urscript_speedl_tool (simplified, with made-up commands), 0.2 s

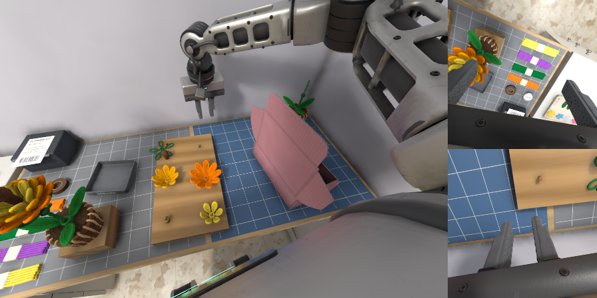R -58 352 426, 0 100 4, -96 1 -29, 25. L -419 142 -4, 0 100 0, -92 0 -38, 110. Base. Head -22 52. Camera 1299, 0 78 62, 100 0 0

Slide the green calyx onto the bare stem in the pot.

right: speedl(in_tool([0.011, 0.231, 0.064, -0.02, 0.07, -0.27]), a=5)
right: rq_move(197)
left: speedl(in_tool([0.000, 0.000, 0.000, 0.00, 0.00, 0.00]), a=5)
left: rq_move(0)
set_base([0.000, 0.000, 0.00])
set_head([0.00, 0.00])
